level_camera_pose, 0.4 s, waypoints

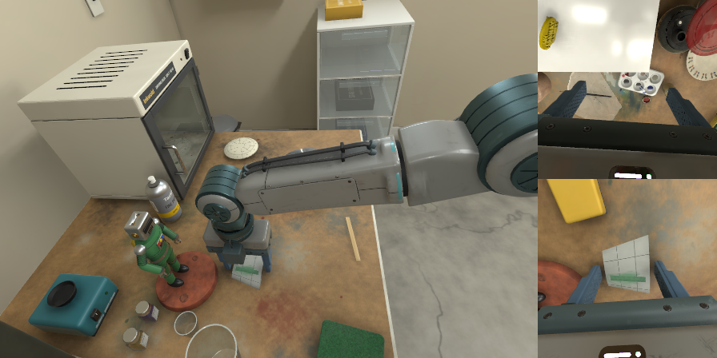R -104 512 295, 0 100 1, 99 0 -14, 72. L -183 315 -207, 0 100 0, 14 0 99, 110. Camera 527, -8 69 72, 99 12 0
R474628324500600501599500486072 L454579198500600500514500599110

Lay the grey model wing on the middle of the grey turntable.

R474628324500600501599500486056
